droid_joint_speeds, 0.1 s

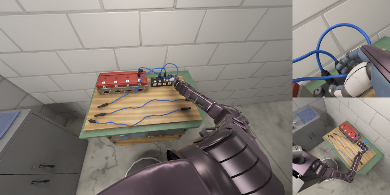R joints 8 57 -19 83 -7 -14 144, 570 -419 145, 80 47 -37, 51 -86 0, 30, tips 12 18 104, 20 61 105, 5 61 105, -8 34 56, -18 32 50. Torso joints 790. Base. Head -25 52. Camera 118 -36 644, 55 -26 -79, -43 -90 0

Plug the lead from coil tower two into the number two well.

[-0.12, 0.01, -0.16, 0.60, -0.09, -0.30, -0.31, 0.62, 0.000, 0.000, 0.000, 0.000, 0.000, 0.000, 0.000, 0.000, 0.000, 0.000, 0.000, 0.000, 0.000, 0.000, 0.000, 0.001, 0.000, 0.000, 0.00, 0.00, 0.00]
